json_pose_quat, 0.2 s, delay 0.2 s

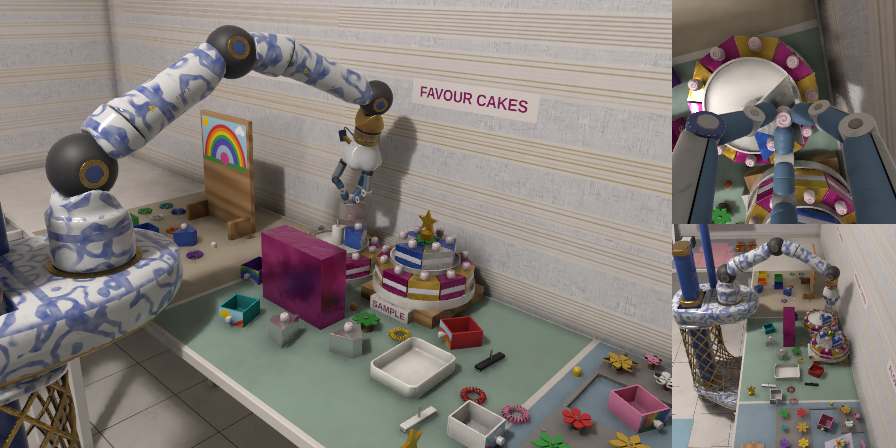R 654 -70 951, 6 28 -96, 73 -67 -15, 12, tips 0 -16 146, 13 8 146, -9 6 143. Base. Camera -321 -969 1391, 67 65 -36, 70 -71 2
{"arm": {"position": [0.654, -0.070, 0.951], "rotation": [0.119, -0.909, -0.391, -0.084], "gripper": 0.012, "thumb": [0.000, -0.016, 0.146], "index": [0.013, 0.008, 0.146], "middle": [-0.009, 0.006, 0.143]}, "base": [0.000, 0.000, 0.000]}

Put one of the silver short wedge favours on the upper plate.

{"arm": {"position": [0.654, -0.072, 0.938], "rotation": [0.131, -0.900, -0.406, -0.084], "gripper": 0.000, "thumb": [0.000, -0.011, 0.144], "index": [0.007, 0.002, 0.142], "middle": [-0.007, 0.004, 0.142]}}
